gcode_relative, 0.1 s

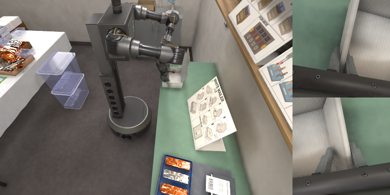R 439 -96 35, 38 0 -93, -2 -100 -1, 39. L 448 99 26, 38 -1 -92, -3 -100 0, 9. Base. Camera 339 -1091 978, -7 65 -75, 100 8 -2

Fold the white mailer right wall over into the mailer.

T1 G91 G1 X0.1 Y-0.1 Z-0.9 A-0.3 B0.0 C0.0 S38.9
T2 G91 G1 X0.0 Y0.0 Z0.0 A0.0 B0.0 C0.0 S5.9
